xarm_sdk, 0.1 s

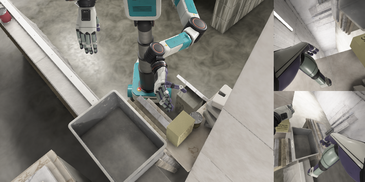R 590 -133 1578, 0 0 -100, 100 0 0, 93, tips 15 -10 122, 21 103 119, 4 105 123, -13 105 119, -28 101 98. L 783 190 1448, 55 79 -27, -83 51 -22, 93, tips 15 12 121, 21 -104 119, 4 -106 122, -12 -106 119, -28 -102 98. Camera 1244 136 2361, -48 -10 -87, -7 99 -8
right.set_servo_cartesian([590.2, -132.9, 1578.3, -179.9, 0.0, 90.1])
right.set_gripper_position(850)
right.move_thumb(14.8, -9.7, 122.0)
right.move_index(21.3, 103.4, 119.1)
right.move_middle(3.9, 105.1, 122.9)
right.move_ring(-12.6, 105.4, 119.5)
right.move_little(-28.4, 101.5, 98.4)
left.set_servo_cartesian([782.9, 190.3, 1448.3, -140.8, 69.8, -83.9])
left.set_gripper_position(850)
left.move_thumb(15.0, 12.4, 120.9)
left.move_index(21.1, -104.3, 118.7)
left.move_middle(4.4, -106.1, 122.4)
left.move_ring(-12.5, -106.4, 118.7)
left.move_little(-28.2, -101.8, 98.1)

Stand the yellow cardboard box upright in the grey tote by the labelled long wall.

right.set_servo_cartesian([590.1, -132.9, 1578.5, -179.9, 0.0, 90.0])
left.set_servo_cartesian([783.6, 194.1, 1440.9, -141.8, 60.8, -80.8])
left.set_gripper_position(845)
left.move_thumb(15.0, 11.5, 120.9)
left.move_index(21.1, -103.3, 118.7)
left.move_middle(4.4, -105.1, 122.4)
left.move_ring(-12.5, -105.8, 119.0)
left.move_little(-28.4, -102.2, 97.9)
